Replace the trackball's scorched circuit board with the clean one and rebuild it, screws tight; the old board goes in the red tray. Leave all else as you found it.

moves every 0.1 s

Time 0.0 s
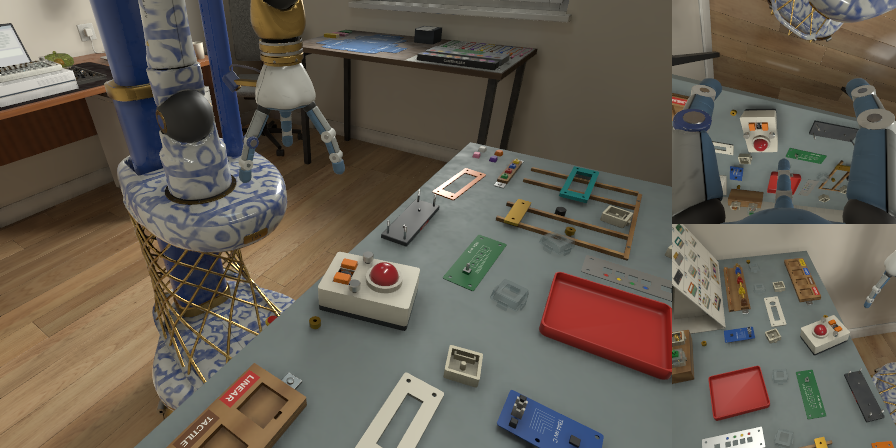C534 R483570403501600499578500563142t500418647i571541647m429541647e425488459

hold
R500498500
R500494500e500494500
R500489500e500488500
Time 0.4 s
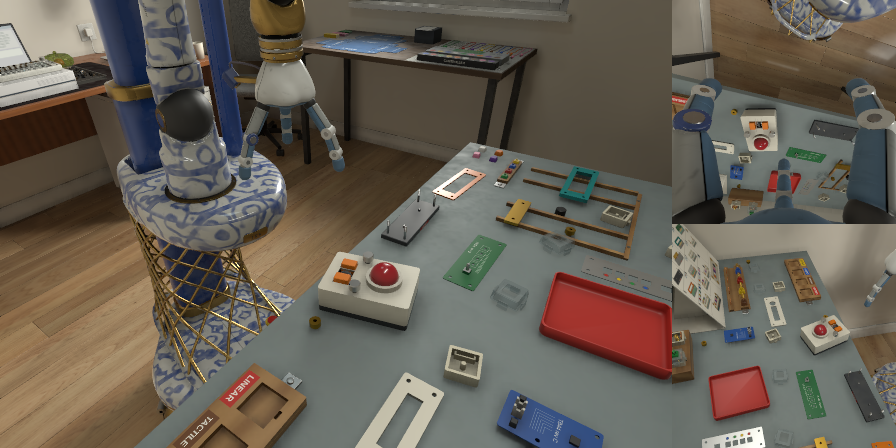C534 R483568403501600499578500563142t500418647i571541647m429541647e425487459

R500483500e500482500
R500479500e500480500
R500474500e499478501
R500474500e499478501
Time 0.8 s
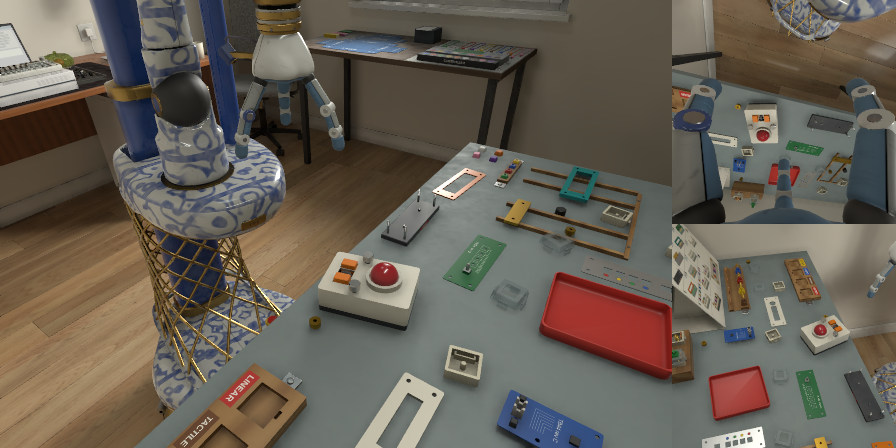C534 R483559403501600499578500563142t500418647i571541647m429541647e425479459

R500475500e500478500
R500478500e500478500
R500479500e500478500
R500478500e500478500
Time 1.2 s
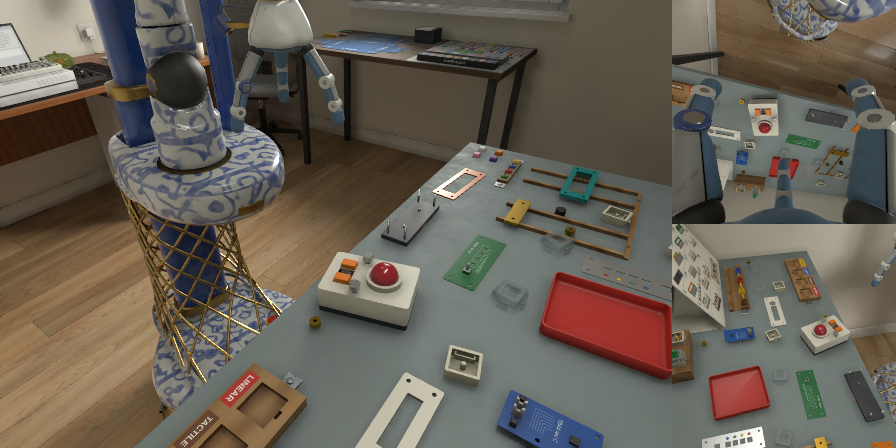C534 R483550403501600499578500563142t500418647i571541647m429541647e425470459

R500477500e500478500
R500479500e500479500
R500480500e500479500
R500479500e500479500
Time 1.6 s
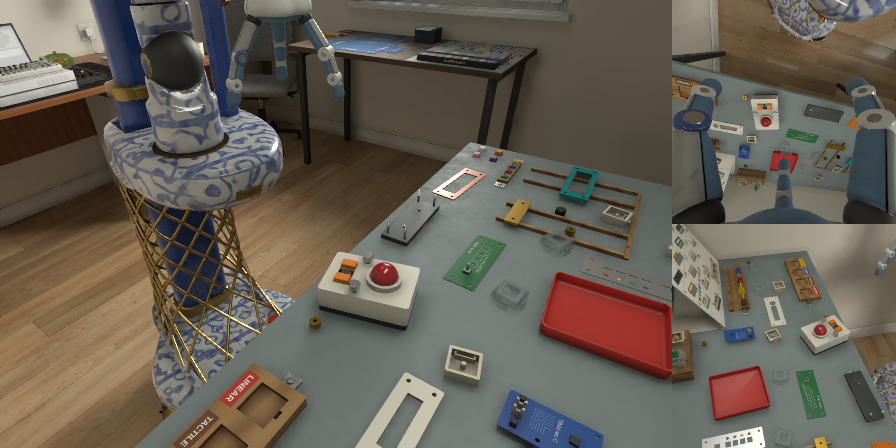C534 R483540404501600499578500563142t500418647i571541647m429541647e425461459

R500479500e500479500
R500479500e500479500
R500480500e500479500
R500480500e500479500
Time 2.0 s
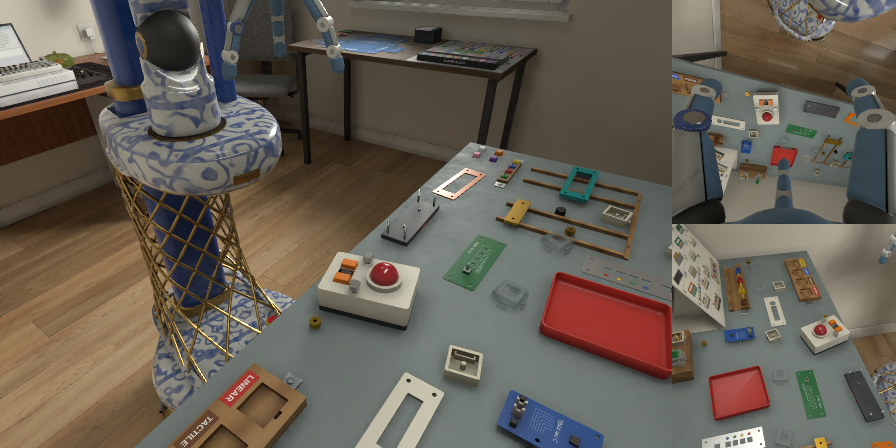C534 R483531404501600499578500563142t500418647i571541647m429541647e425452459

R500479500e500479500
R500479500e500479500
R500480500e500479500
R500484500e501479499
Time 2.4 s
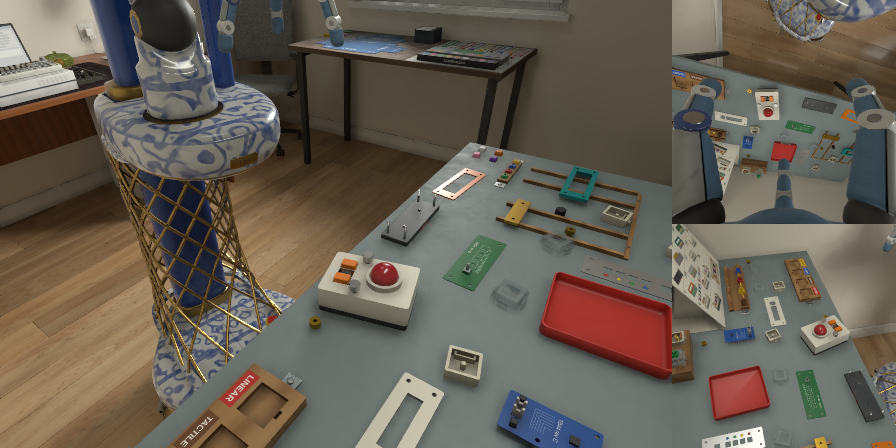C534 R483523404501600499578500563142t500418647i571541647m429541647e425443459

R500489499e501484499
Re501492499
hold
hold
hold
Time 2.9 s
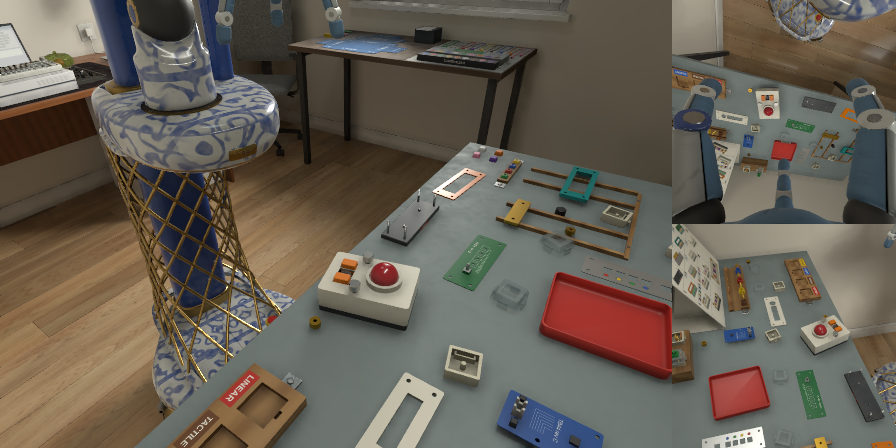C534 R483521403501600499578500563142t500418647i571541647m429541647e426439459

B503504500
B509511500
B516520500
R502500500 B523529500
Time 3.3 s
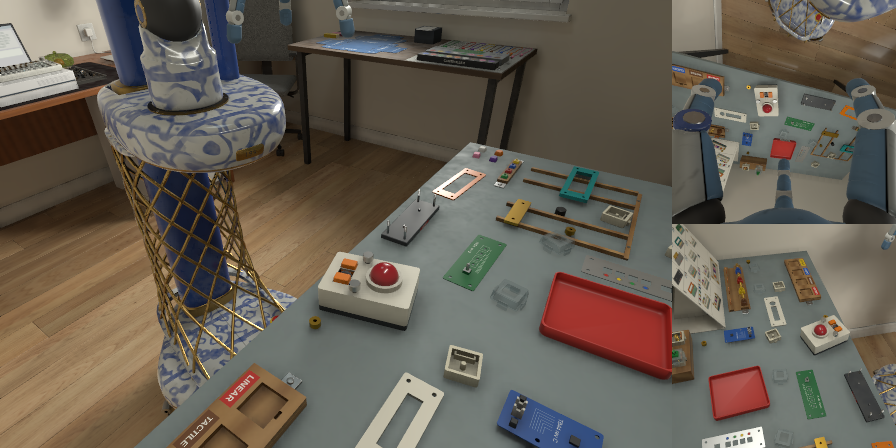C534 R488521403501600499578500563142t500418647i571541647m429541647e431439459

B529537500
B534543500
B538548499
B541551499
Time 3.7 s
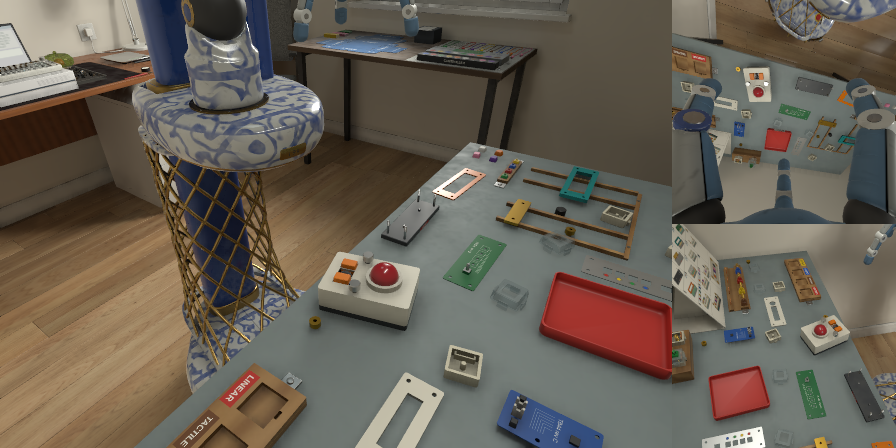C534 R510521404501600499578500563142t500418647i571541647m429541647e453439459

B542553500
B543554500
B542553500
B540550500
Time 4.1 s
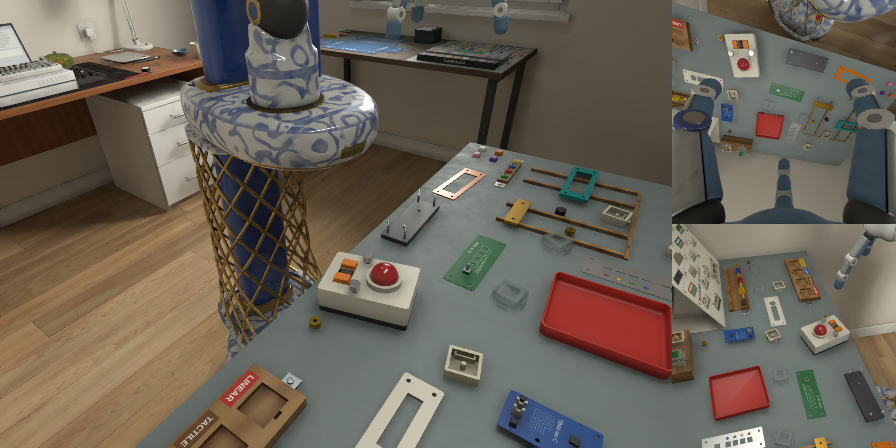C534 R539521404501600499578500563142t500418647i571541647m429541647e482439459

B537546500
B533542499
B527535499
B521527500
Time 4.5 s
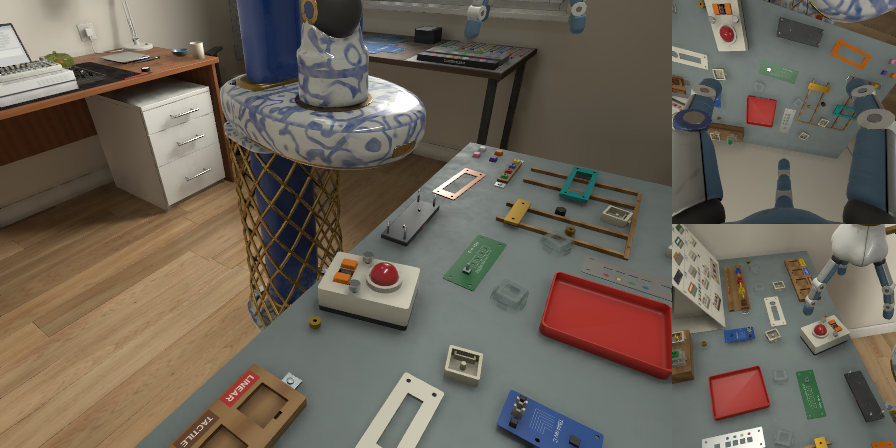C534 R562521404500600499578500563142t500418647i571541647m429541647e505439460

B515518500
B508509500
hold
hold
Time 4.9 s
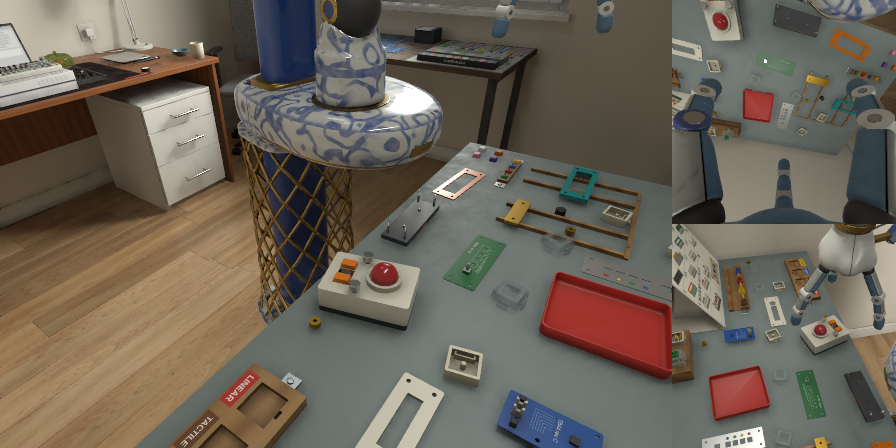C534 R568521404500600499578500563142t500418647i571541647m429541647e511439460

hold
hold
R498503499500506500500t500503500i497499500m503498500
R494506498500513500500t500509500i493496500m507496500
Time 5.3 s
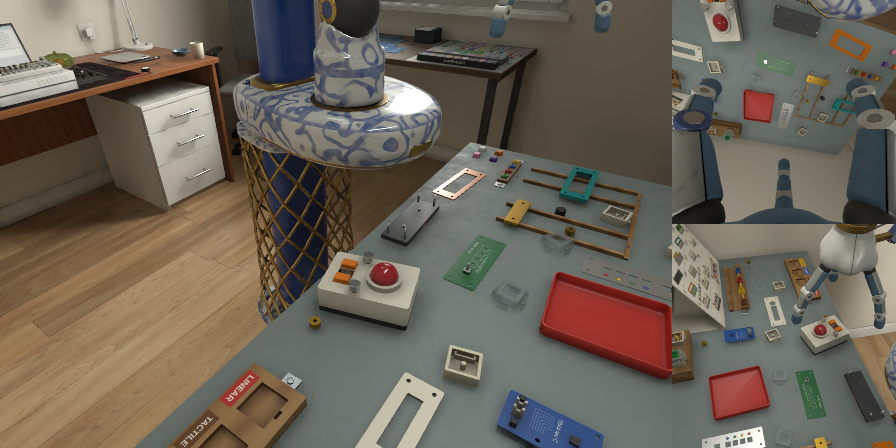C534 R568521404501600499578500562142t500418647i571541647m429541647e511439460

R491510496500519500500t500512500i490494500m510494500
R489512496500523500500t500510500i491494500m509495500
R487513496500526500500t500507500i491495500m509495500
R487514495500528500500t500506500i491495500m509495500
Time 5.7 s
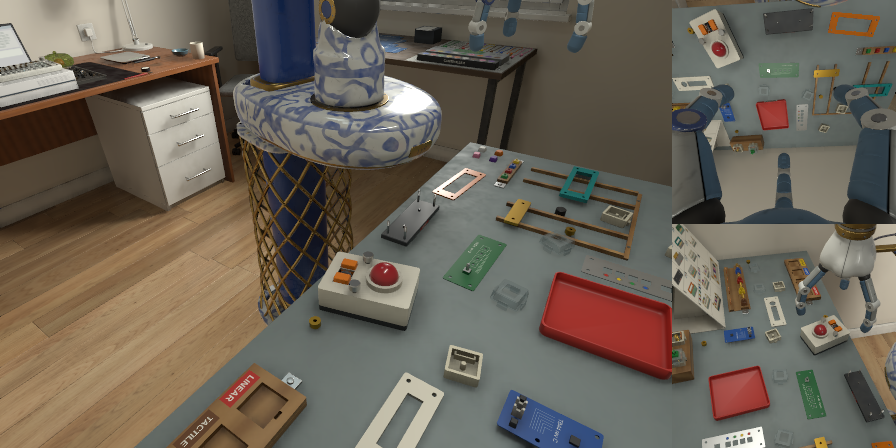C534 R563526402501600499595500532119t500432647i558534647m442534647e510439460

R487514495500529500500t500505500i491495500m509495500
R487515495500529500500t500506500i491495500m509495500
R487515495500529500500t500507500i491495500m509495500
R487514495500528500500t500508500i491494500m509494500
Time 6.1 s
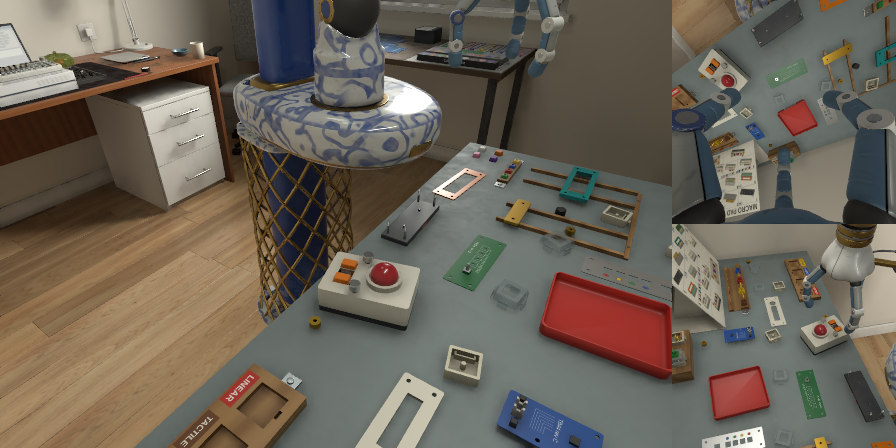C534 R558533400501600499599499490098t500439647i548528647m452528647e510439459

R486514495500529500500t500508500i490494500m510494500
R486514495500529501500t500508500i490494500m510494500
R487514495500529501500t500508500i490494500m510494500
R487515495500528500500t500508500i489494500m511494500
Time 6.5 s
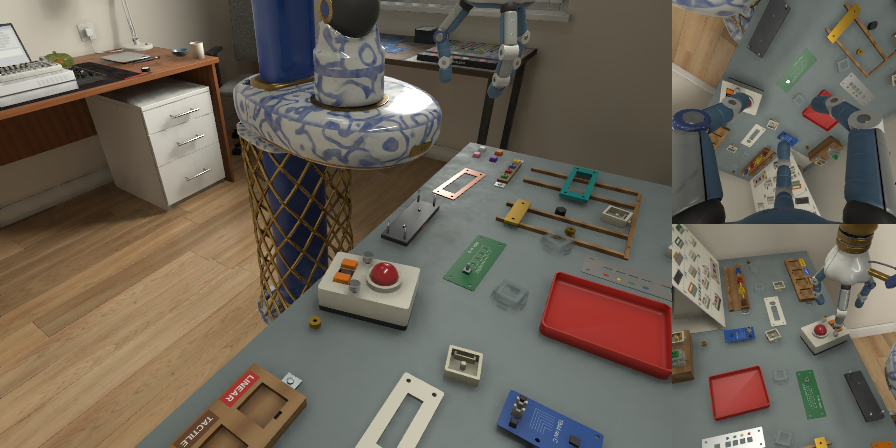C534 R553538398500600500589500454076t500448647i538522647m462522647e511439457

R487514495500528500500t500510500i489494500m511494500
R487514496500529500500t500512499i489494499m511494499
R487514495500529500500t500512499i488493499m512493499
R487515495500528500500t500513500i490494500m510494500
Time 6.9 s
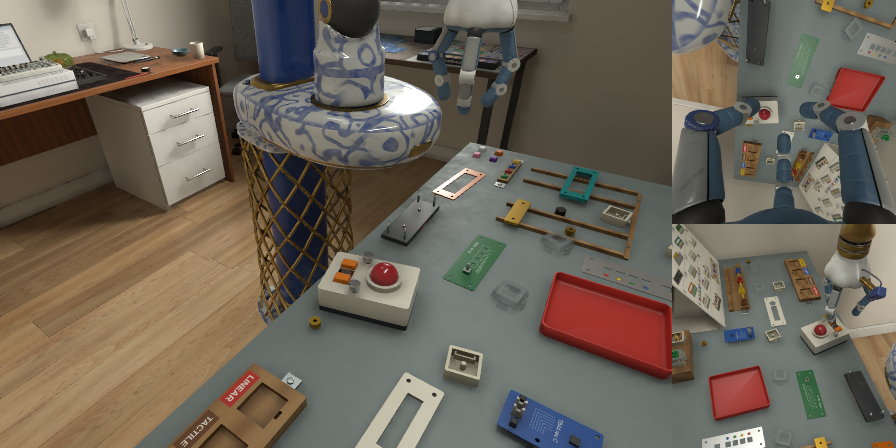C534 R547545396501600500558500419045t500463646i523514647m477513647e512439455

R487515495500529501500t500512500i496498500m504498500
R487514495500529501500t500511500i497498500m503498500
R487514495499529500500t500503499i494497498m506497498
R487514495499528500500t500515494i478487488m522487488
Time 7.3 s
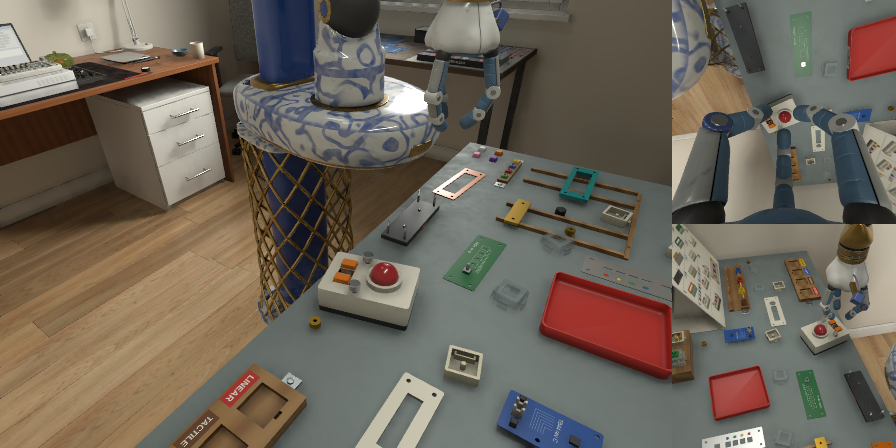C534 R542551394500600500524500403028t500475646i518510647m482510647e513439452

R486515496500528500500t500504500i499500500m501500500
R487515495500529500500t500501502i505503503m495503503
R487514495500529501500t500498501i504503502m496503502
R487514495500528501500t500500501i505503502m495503502
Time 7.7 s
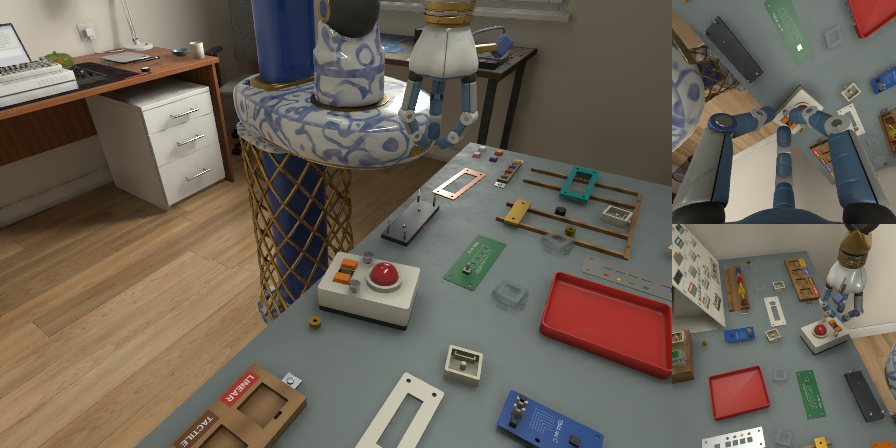C534 R536558391500600500477500403018t500480646i514508646m486508646e514440447

R487514495500528500500
R487514495499529500500t500500501
R487514495499529500500
R487515495500529501500
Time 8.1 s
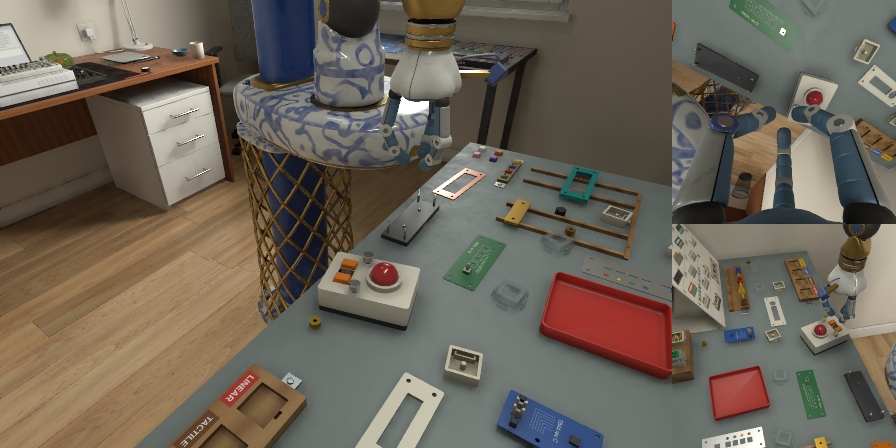C534 R530564389500600500439500421022t500481646i516509646m484509646e516442442

R487515495500528501500
R487514495500528500500
R486514496500529500500
R487514495499529500500
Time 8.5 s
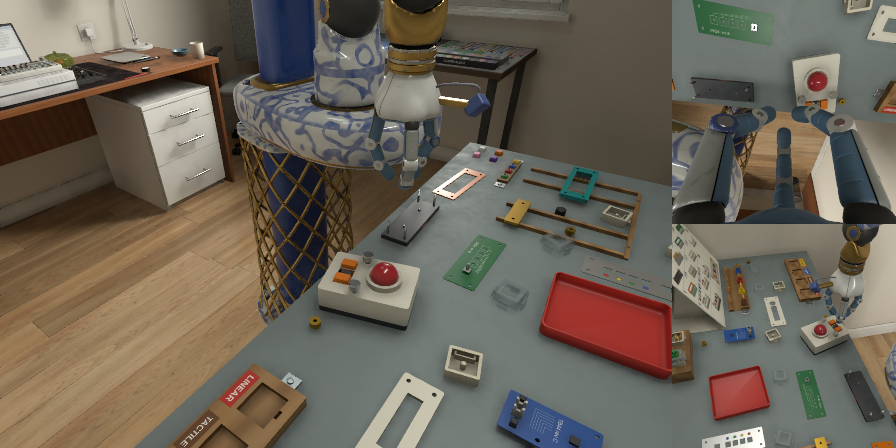C534 R524570387500600500412501453022t500481646i516510646m484509646e518444436

R487515495499529501500
R487515495500529501500
R487514495500528500500
R487514495500528500500
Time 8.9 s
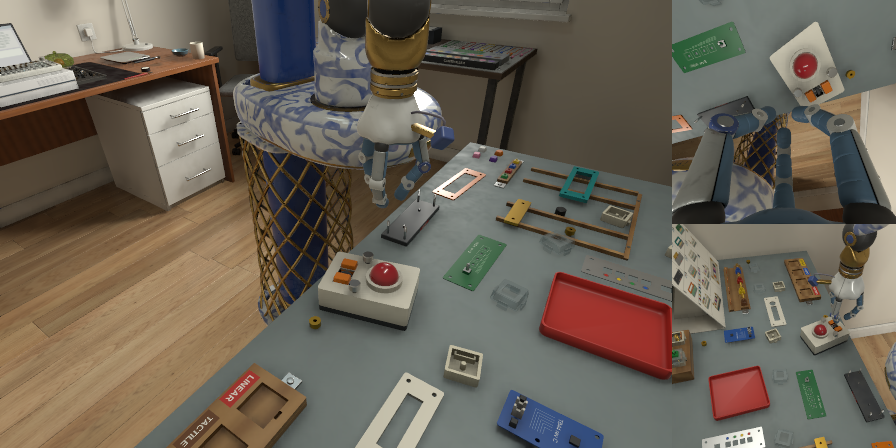C534 R519577384500600500400500494022t500481646i516510646m484509646e520446430

R488513496500526501500
R490511496500523501500
R492509497499518500500
R494506498499512500500
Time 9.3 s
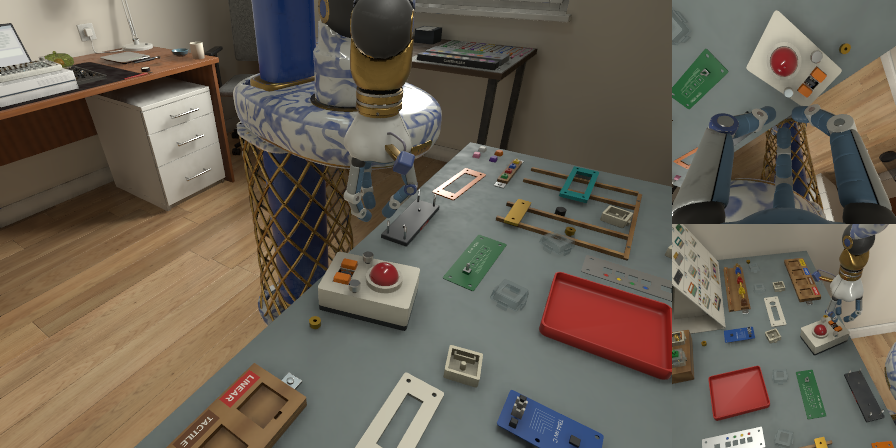C534 R515582383500600500404500527022t500481646i516510646m484509646e521449424

R497503499500506500500
R499501499500502500500
hold
hold
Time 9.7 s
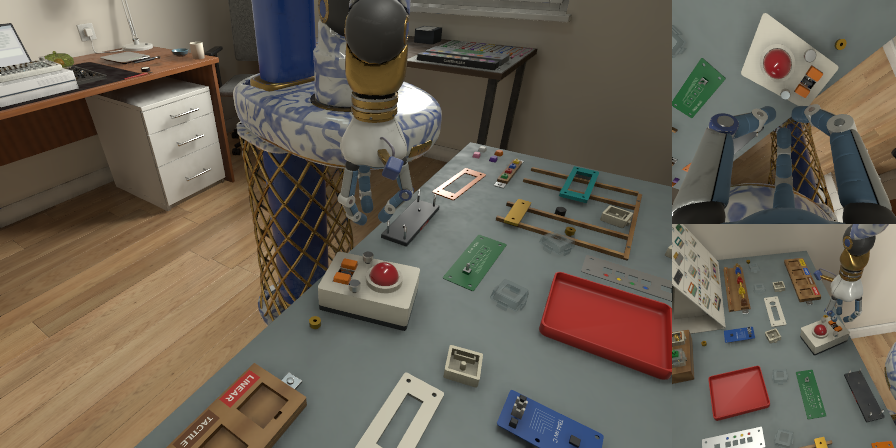C534 R514583382500600500406500533022t500481646i516510646m484509646e521450423

R500512500
R500525500
R499535498500501500500
R498538499
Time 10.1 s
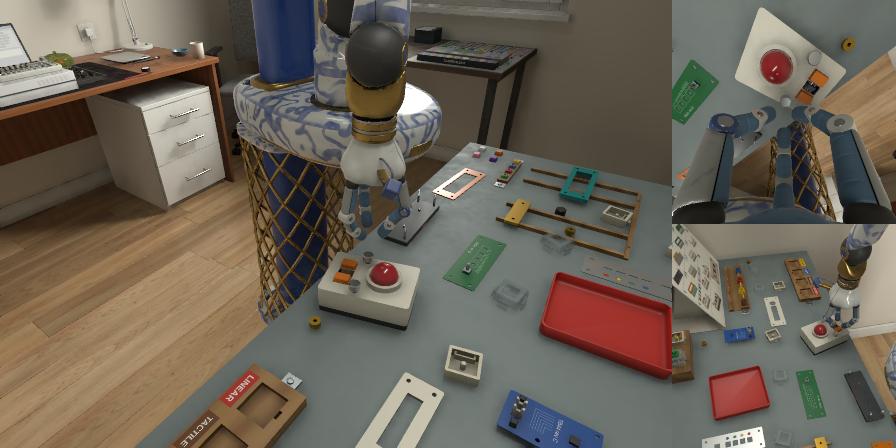C534 R514590382500600500406500533022t500481646i516510646m484509646e522455415

R499532500
R500522500
R500511500
hold
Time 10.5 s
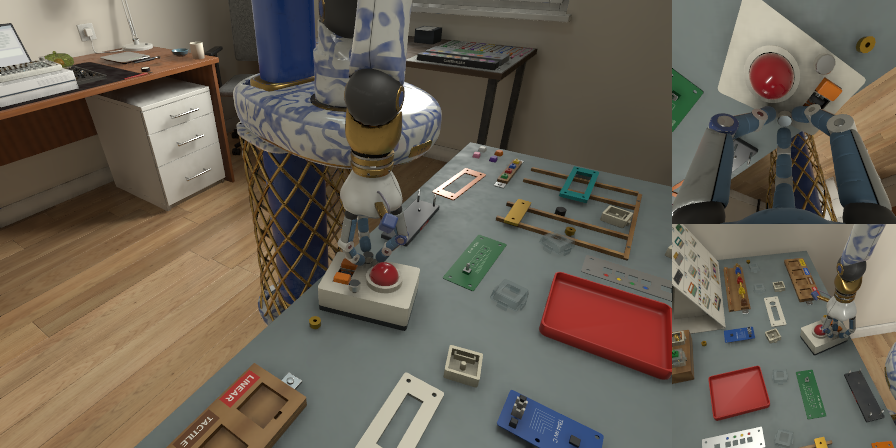C534 R513602382500600500406500534022t500481646i516510646m484510646e519462406

hold
hold
hold
Rt500502500i498499500m502499500
Rt500505500i496498500m504498500
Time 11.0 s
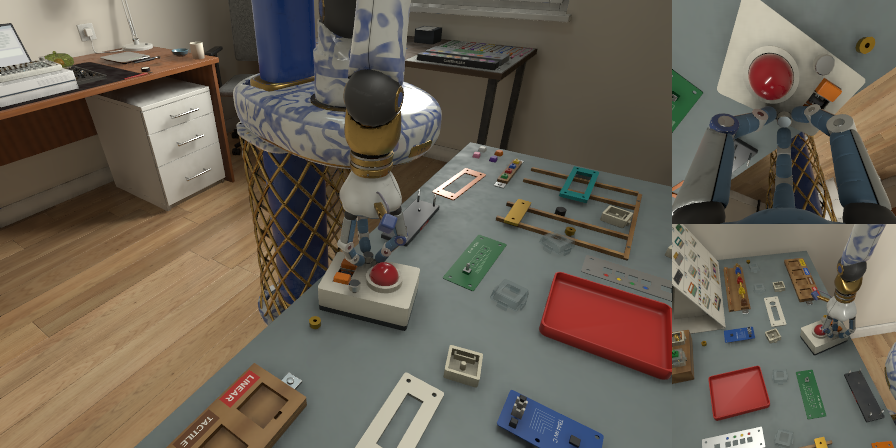C534 R513602382500600500406500534020t500482646i516509647m484509647e519462406

hold
Rt500505500i496497500m504497500
Rt500501499i499499499m501499499
Rt500505497i493496496m507496496
Rt500510495i487492492m513492492
Rt500513494i484491490m516491490
R500499500500497500500t500512494
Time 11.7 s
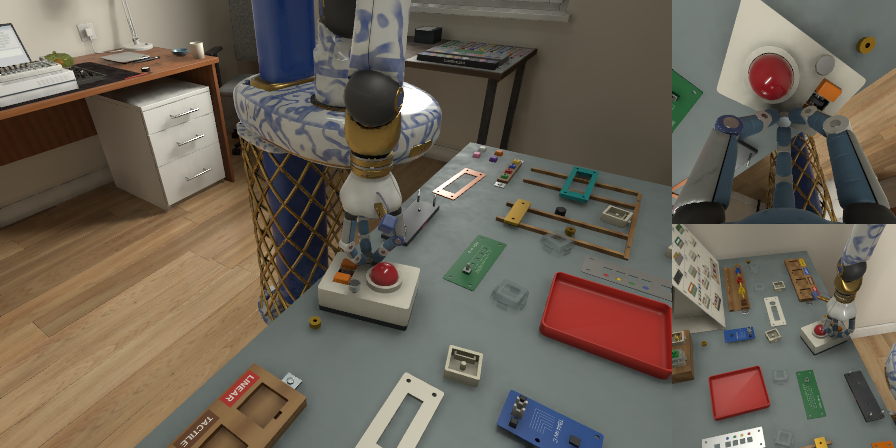C534 R513602382500600500406500534013t500486646i513507646m487507646e519462406

R500499500500483500500
R500499500500468500500
R500500501500461500500
R500500501500459500500i486490491m516493491
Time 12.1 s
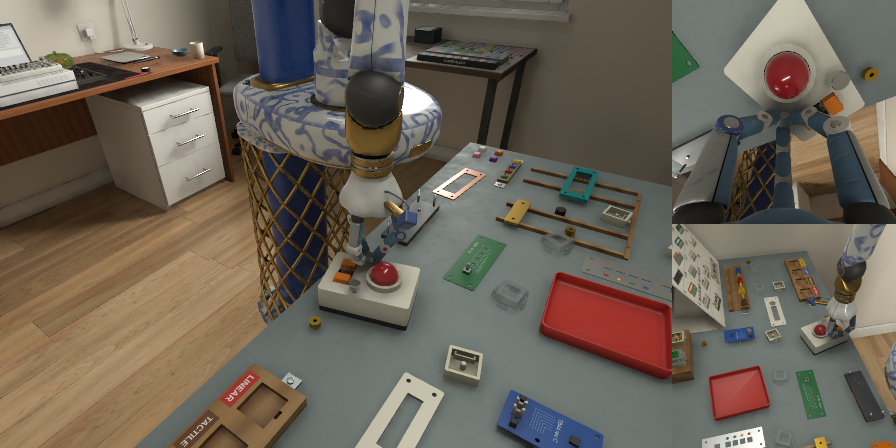C534 R513602382500600500400500496012t500487646i512508646m487506646e517462406

R500500501500459500500
R500500501500462500500
R500500500501476500500
hold
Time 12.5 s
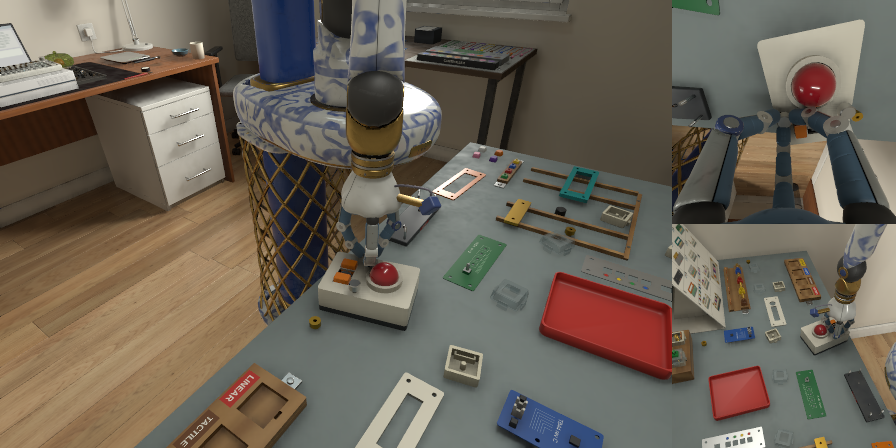C534 R513602382500600500415500448012t500486646i512508646m487507646e514462405

R500500500500499500500
hold
hold
R500500500500478499500
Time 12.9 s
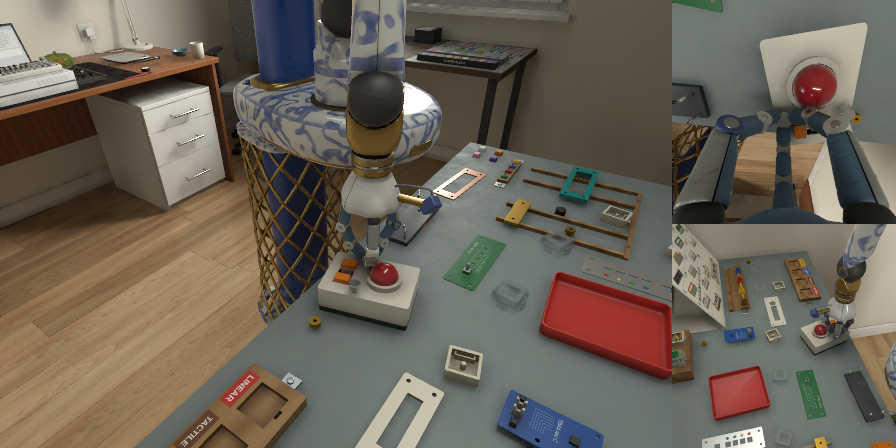C534 R513602382500600500417500444012t500487646i512508646m487507646e514462405

R500500501500456499500
R500500501500446500500i487489491m517494491
R500501500501445500500
R500501500502444500500i490485491m518496491e485502498
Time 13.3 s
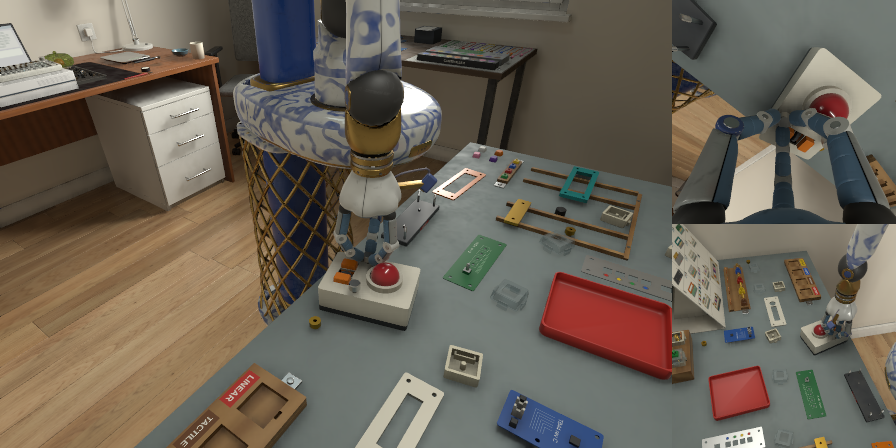C534 R513602382500600499479500402012t500487646i511509645m487506646e510461405

R500501500501445500500
R501500500500445500500
R501500500501446500500
R501500500501446500500
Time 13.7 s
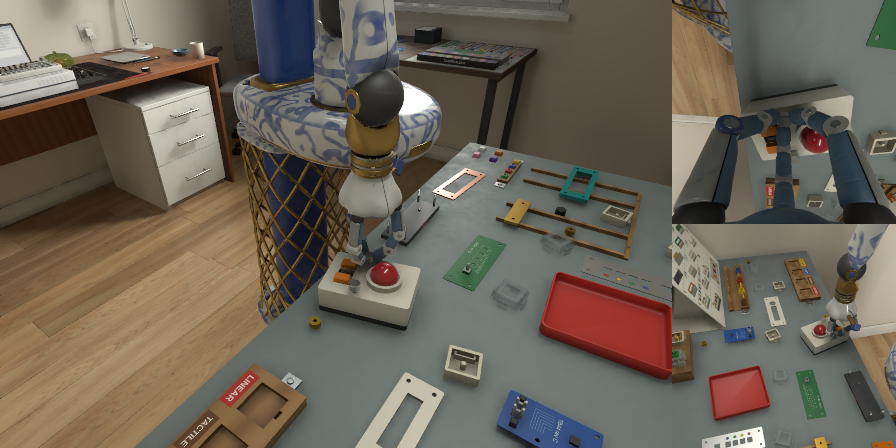C534 R513602382500600500556500417012t500486646i512508646m488507646e504462405

R501500501501446499500
R501500501500445499500
R501500501500445499500
R501500501501445500500e479505499
